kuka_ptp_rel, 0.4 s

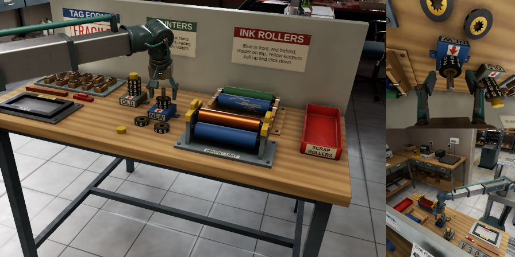R joints 38 93 150 131 15 -81 -50, 710 -437 933, 32 6 -94, -20 98 0, 64. Torso joints 613. Base. Camera -302 -844 1388, 85 25 -47, 30 -95 4

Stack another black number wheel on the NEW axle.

PTP_REL {A1 1.41, A2 1.21, A3 -33.5, A4 -33.1, A5 -0.23, A6 -1.01, A7 0.95}
